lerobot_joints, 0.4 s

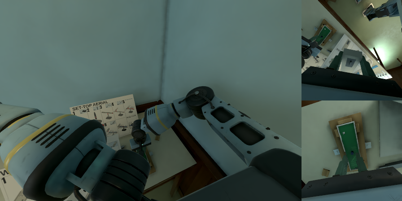R joints 101 13 -126 86 92 -55 69, 451 -77 63, 1 -1 -100, -7 100 -2, 26. L joints 112 5 -96 134 -89 96 -15, 232 34 274, 22 19 -96, -62 79 1, 51. Torso joints 505. Base. Camera 115 -27 668, 79 -25 -56, -31 -95 0
{"right_j1.pos": 100.8, "right_j2.pos": 13.0, "right_j3.pos": -126.0, "right_j4.pos": 86.2, "right_j5.pos": 92.0, "right_j6.pos": -54.8, "right_j7.pos": 68.7, "right_grip.pos": 23, "left_j1.pos": 111.9, "left_j2.pos": 5.4, "left_j3.pos": -95.7, "left_j4.pos": 133.6, "left_j5.pos": -88.7, "left_j6.pos": 95.8, "left_j7.pos": -14.7, "left_grip.pos": 47, "t1.pos": 504.6, "forward.pos": 0.0, "left.pos": 0.0, "turn_left.pos": 0.0}

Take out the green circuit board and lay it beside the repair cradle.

{"right_j1.pos": 98.2, "right_j2.pos": 11.9, "right_j3.pos": -126.5, "right_j4.pos": 84.1, "right_j5.pos": 90.7, "right_j6.pos": -53.7, "right_j7.pos": 68.8, "right_grip.pos": 23, "left_j1.pos": 111.9, "left_j2.pos": 5.3, "left_j3.pos": -95.7, "left_j4.pos": 133.6, "left_j5.pos": -88.7, "left_j6.pos": 95.8, "left_j7.pos": -14.7, "left_grip.pos": 37, "t1.pos": 504.6, "forward.pos": -0.2, "left.pos": 0.2, "turn_left.pos": 0.0}
